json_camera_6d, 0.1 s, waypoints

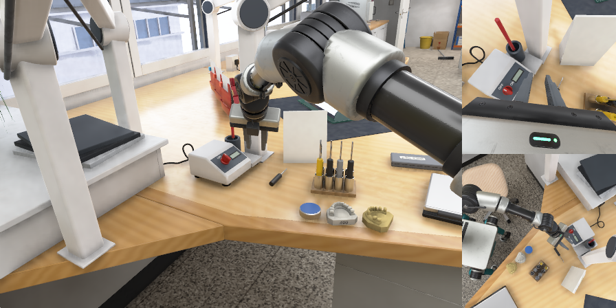R 76 -29 1012, 9 47 88, 98 13 -17, 33. Camera 510, -7 -91 -42
{"arm": {"position": [0.076, -0.029, 1.012], "rotation": [0.190, -0.871, 0.453, 0.978, 0.126, -0.169], "gripper": 0.033}}

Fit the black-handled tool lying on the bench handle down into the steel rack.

{"arm": {"position": [0.118, 0.015, 0.991], "rotation": [0.432, -0.719, 0.545, 0.871, 0.175, -0.460], "gripper": 0.033}}
